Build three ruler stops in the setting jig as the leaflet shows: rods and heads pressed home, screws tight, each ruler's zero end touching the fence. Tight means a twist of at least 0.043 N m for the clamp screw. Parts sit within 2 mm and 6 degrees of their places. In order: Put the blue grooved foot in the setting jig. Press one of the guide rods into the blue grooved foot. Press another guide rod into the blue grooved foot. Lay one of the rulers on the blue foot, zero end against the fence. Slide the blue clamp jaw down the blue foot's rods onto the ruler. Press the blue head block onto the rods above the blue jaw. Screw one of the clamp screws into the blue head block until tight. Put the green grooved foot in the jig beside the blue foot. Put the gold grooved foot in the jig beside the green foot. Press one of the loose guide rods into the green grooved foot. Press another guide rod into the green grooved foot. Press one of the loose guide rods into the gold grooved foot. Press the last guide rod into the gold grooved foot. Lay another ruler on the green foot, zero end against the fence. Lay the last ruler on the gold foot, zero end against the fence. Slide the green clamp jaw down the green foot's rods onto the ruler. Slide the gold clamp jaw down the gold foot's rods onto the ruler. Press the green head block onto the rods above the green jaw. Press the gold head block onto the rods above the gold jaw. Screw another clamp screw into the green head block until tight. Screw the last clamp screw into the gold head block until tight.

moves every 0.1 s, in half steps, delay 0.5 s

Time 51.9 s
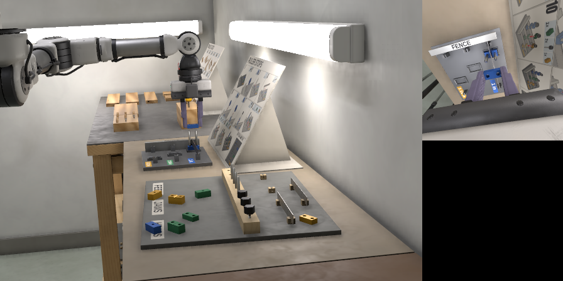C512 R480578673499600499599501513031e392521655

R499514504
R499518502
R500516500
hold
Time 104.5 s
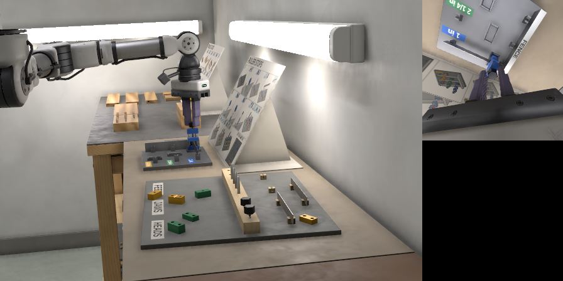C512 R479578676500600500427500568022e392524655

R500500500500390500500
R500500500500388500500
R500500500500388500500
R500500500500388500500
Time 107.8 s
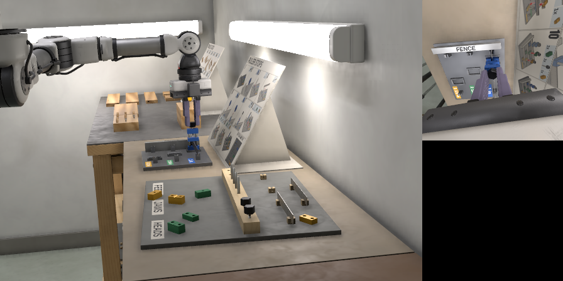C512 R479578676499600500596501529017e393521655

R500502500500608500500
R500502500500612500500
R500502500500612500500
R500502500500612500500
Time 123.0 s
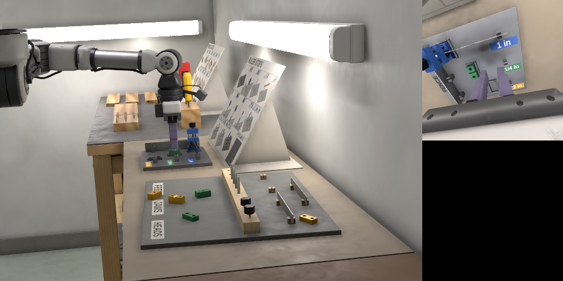C512 R467588652500600501508501400020e378522655

R510498387500516500500
R511498388499516502500
R513498387499516502500e574504495
R511498386498518499500
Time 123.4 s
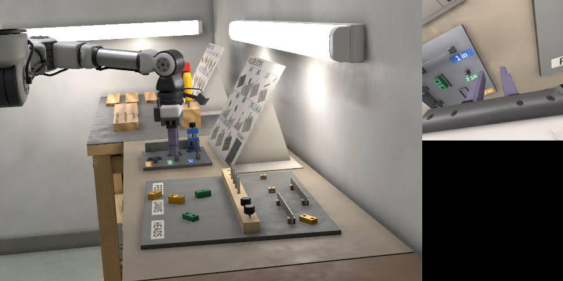C512 R469588630500600500496500400030e383520655

R510500387498518499500
R510500387500516500500
R510500387500516500500
R510502387500516500500
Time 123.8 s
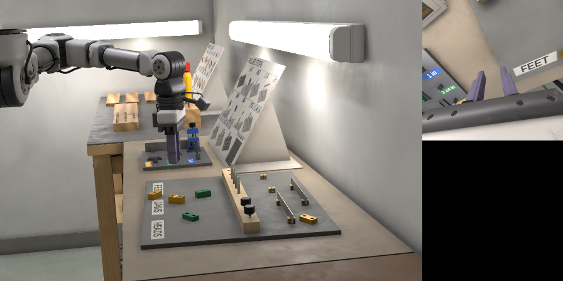C512 R471587607499600501485501401030e394519655

R511504393497516500500
R510508400499516502500
R507512420500512500500
R505516444500508500500
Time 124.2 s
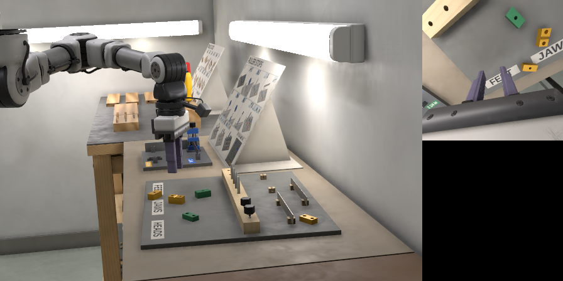C512 R473587584500600501473501404030e411519651

R503510472498504499500
R502504491
hold
hold
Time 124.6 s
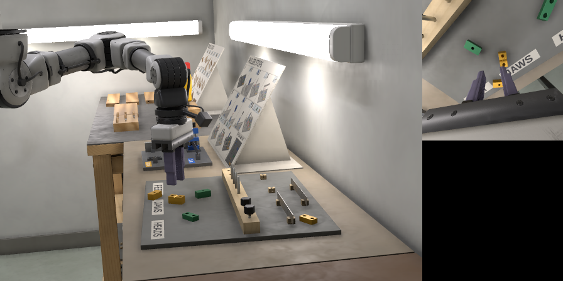C512 R475588563499600501462501407030e431519643

hold
R499512502
R499524502499502502500e499518502
R499528502e502522501
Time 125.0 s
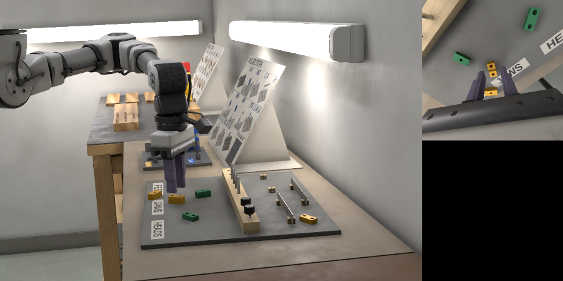C512 R475590557500600501460501408030e438520638

R502522501e500518503
R500512500
hold
hold
R500498500500500500470
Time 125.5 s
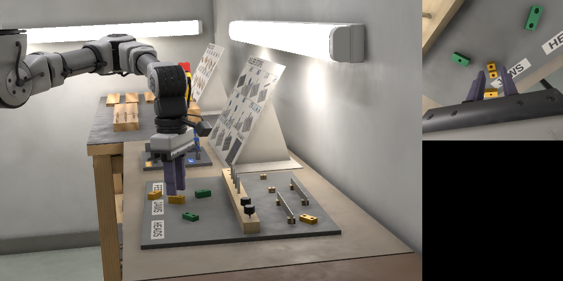C512 R475592558500600500460500408030e437522638

hold
hold
hold
hold
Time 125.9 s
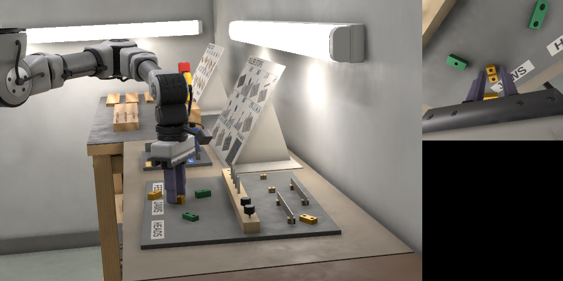C512 R475595558499600500459500409030e438524639

hold
hold
hold
R500484503
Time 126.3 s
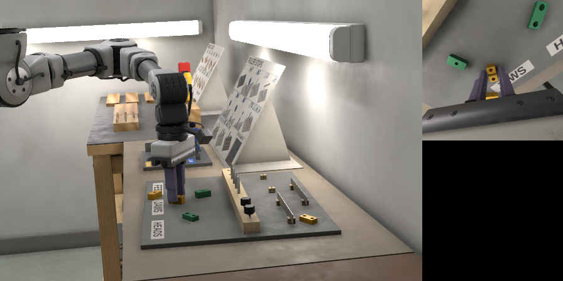C512 R475595558499600500459500409016e438524639

R499468512500498500500
R492462537500492500500
R485468564500488500500
R478476589500486500500
R477482600500484500500
R474490608502482501500
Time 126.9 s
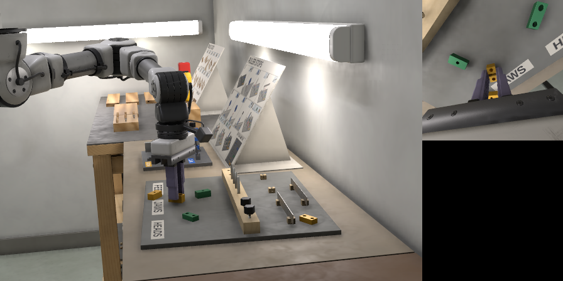C512 R475593558499600500459500409016e437524639

R474494608502482501500e390500533
R474496608502482501500
R474496608500482500500
R474494611501484498500
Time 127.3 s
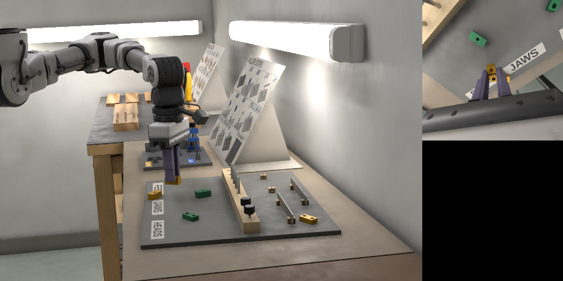C512 R472587572500600500467500406016e426519645

R474496611501484498500
R475496609502482501500
R474498608502482501500
R474496608502482501500
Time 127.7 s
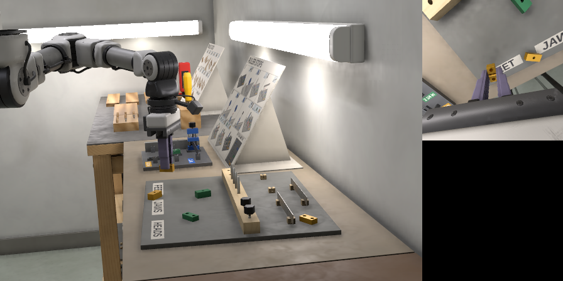C512 R467586594499600500479500402016e403519653

R473498610500484500500e436506492
R474500611500482500500e446512492
R475504609500482500500
R476510605502484501500
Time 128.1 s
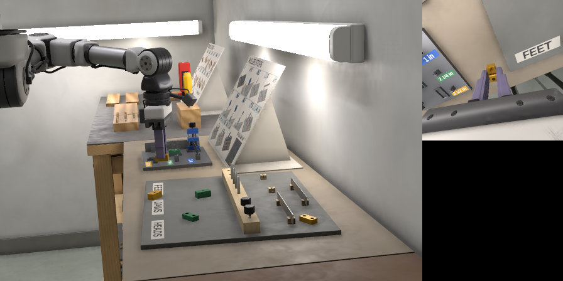C512 R462585616500600500491500400016e383518655

R476518595503486500500
R484528568503488500500
R490532543500490500500
R497522518
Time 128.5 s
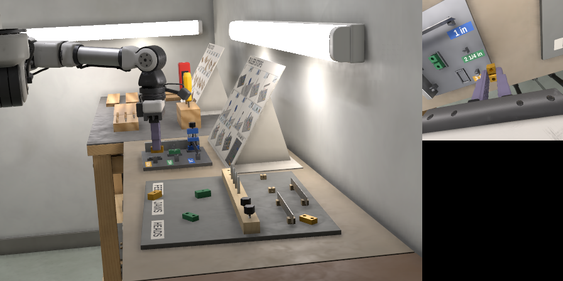C512 R457585638500600499504499400016e370520654

hold
hold
hold
hold
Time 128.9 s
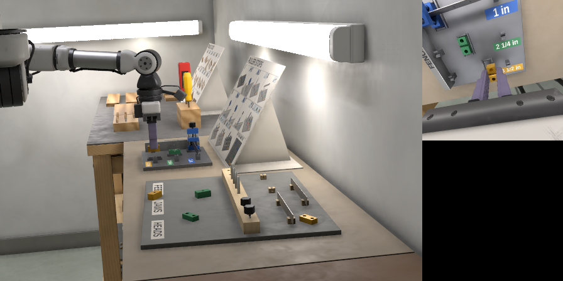C512 R453589655499600500513500401016e364522653

R500504500
R501510498
R501512498
R501512498
R500510500
R498510499
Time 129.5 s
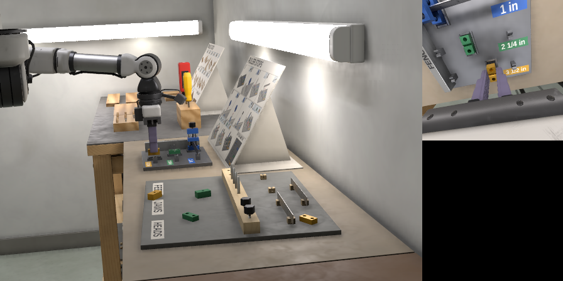C512 R453591656499600500514500401016e364523653

hold
R500504500
hold
hold
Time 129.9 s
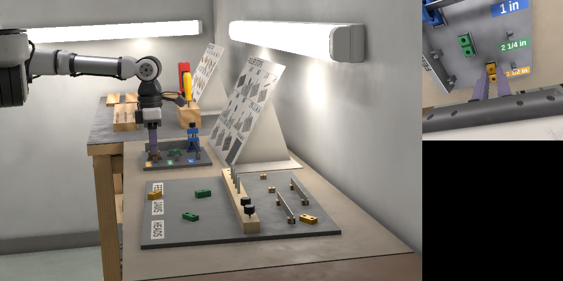C512 R453593656499600500514500401016e364524653

hold
R500500500500502500510
R500500500500502500504
R498500499500500500500
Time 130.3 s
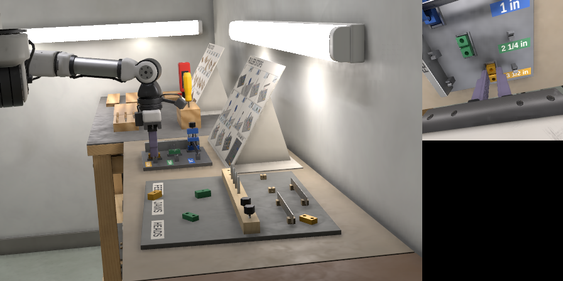C512 R453594656500600500514500401016e364525653

hold
R500500500
hold
hold
hold
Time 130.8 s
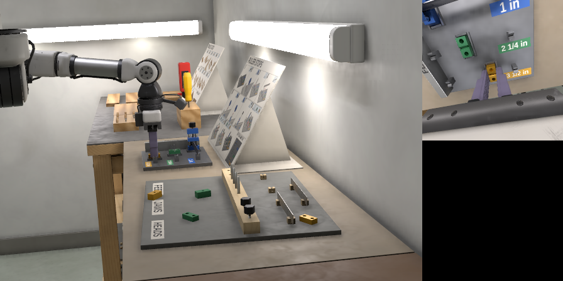C512 R453594656499600500513500401018e364525653

R500484500
R502468497
R511466486
R523476470
R539482444500502500500
R555480424
R566480409500502500500
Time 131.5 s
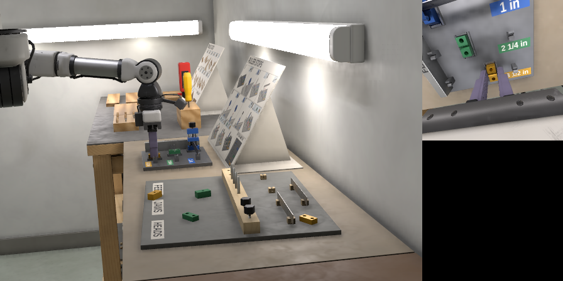C512 R453594656499600500514500401020e364524653

R569482404500502500500
R568484403e588496506
R568484403500502500500
R569484404
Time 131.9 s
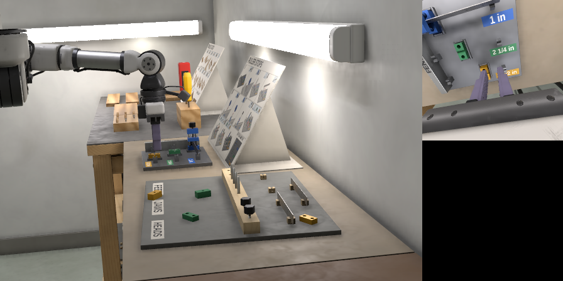C512 R457588650499600500514500401020e368521653

R571484406500502500500
R569486404
R571486403498502499500
R571486403
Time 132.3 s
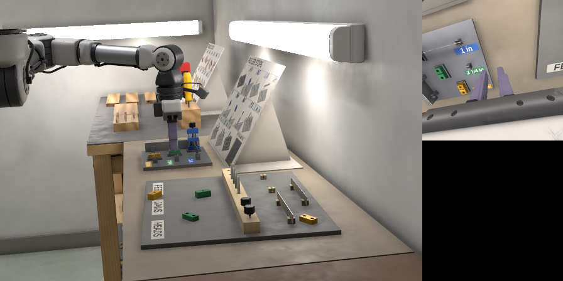C512 R470584631499600500512500401020e384519655

R569486404500502500500
R567490408500502500500
R563494412
R551504428500502497500
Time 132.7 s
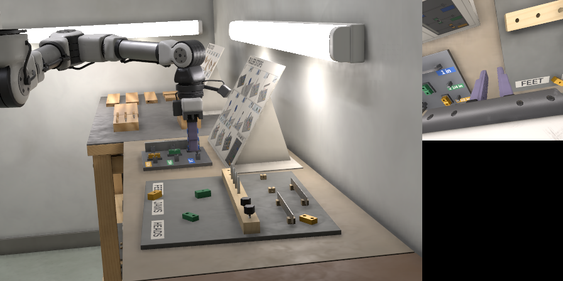C512 R484581612499600500511501401020e405517652

R536510449
R516510475
R506502492500500500500
hold
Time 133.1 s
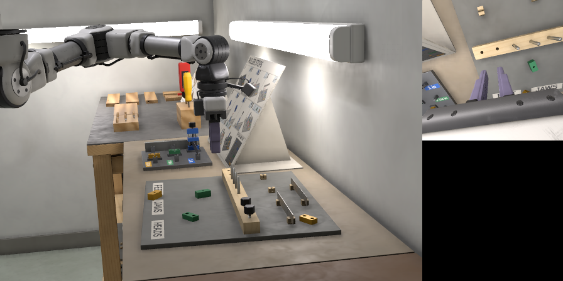C512 R498578592499600500510501400020e426515645

hold
hold
R499514502
R498526503e500520503
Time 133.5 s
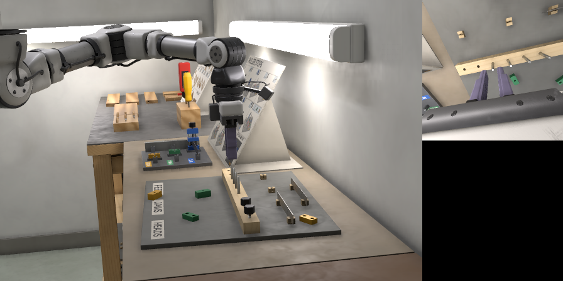C512 R505580581500600501509501400020e437515638

R499534502
R500534500
R500532500
R500526500
R500514500
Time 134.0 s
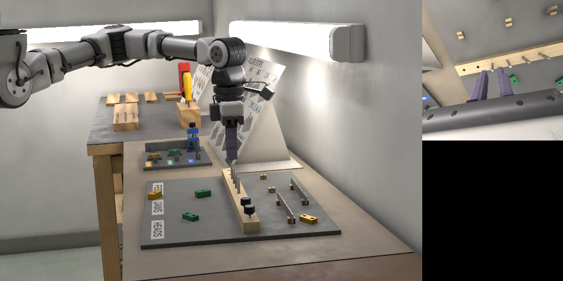C512 R506580581500600501509501400020e437516638

hold
R500500500
R500500500500500500480
hold
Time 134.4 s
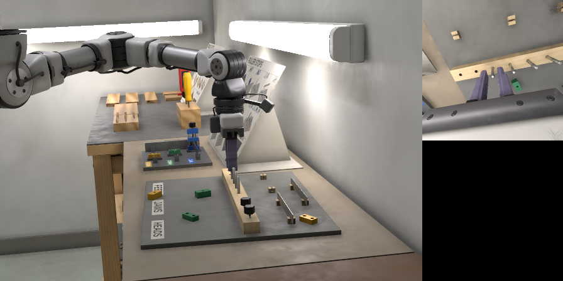C512 R505587581500600501509501400020e437520639

hold
hold
hold
hold
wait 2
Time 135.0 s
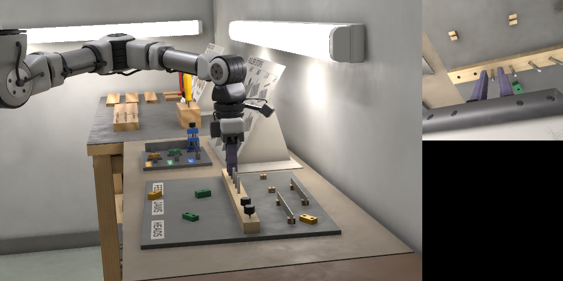C512 R505589581500600501509501400020e437521639

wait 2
R500480500
R499460502
R498456506
R495470514
R485482534
R474488558
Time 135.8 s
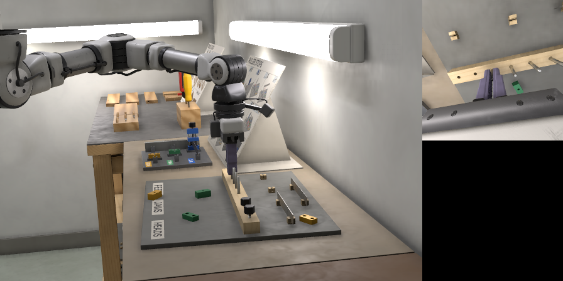C512 R505589581500600501509501400005e437521639

R463492582500498500500
R458496596
R455498604
R453498602499498502500
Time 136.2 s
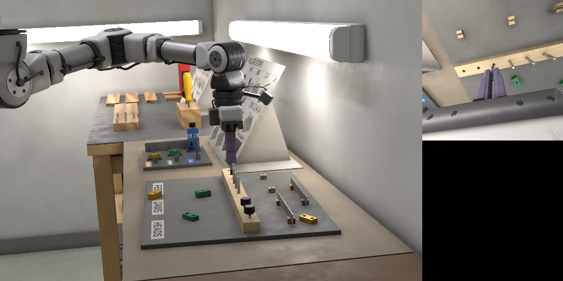C512 R505582582500600501509501400005e436517639

R452500604
R453500605500498500500e422508521
R453500605502498501500e421510518
R455500604
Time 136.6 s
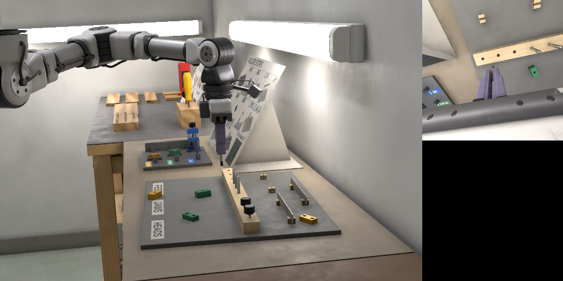C512 R499580597500600500510500400005e423516646

R455500604500498500500
R455500604500496500500
R453502605
R455504604
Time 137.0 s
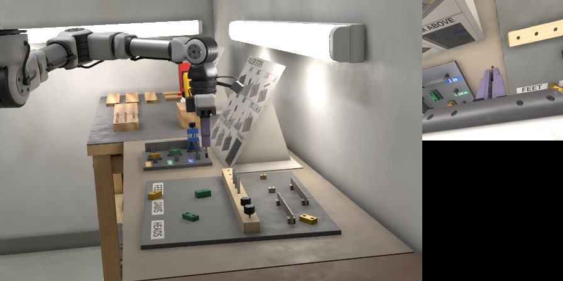C512 R489580618500600500511500401005e406517652

R454506601500498500500
R457508593
R468514573
R478516549
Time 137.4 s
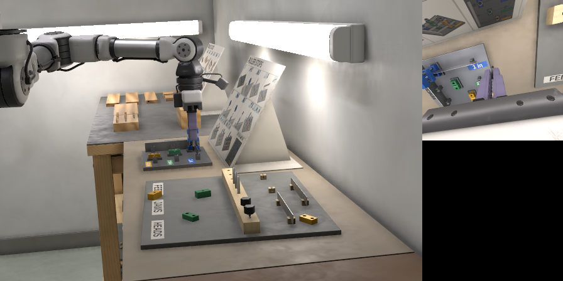C512 R480580639499600499512499401005e392518655

R489512524
hold
hold
hold
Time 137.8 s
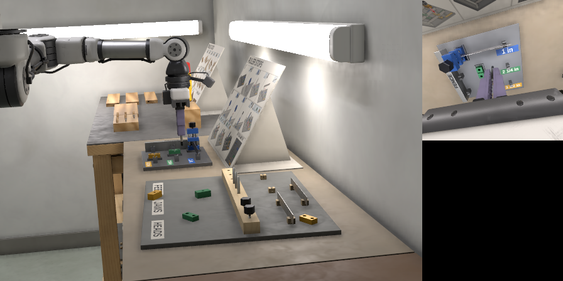C512 R471581660499600499514499401005e382519655

R500506500
R502510501
R502512501
R502512501
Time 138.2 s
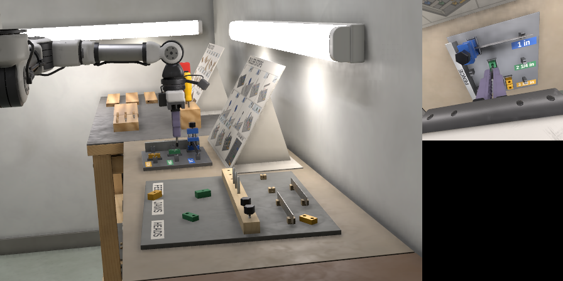C512 R469583666499600499514499401005e380521655

R501512498
R500512497
hold
hold
hold
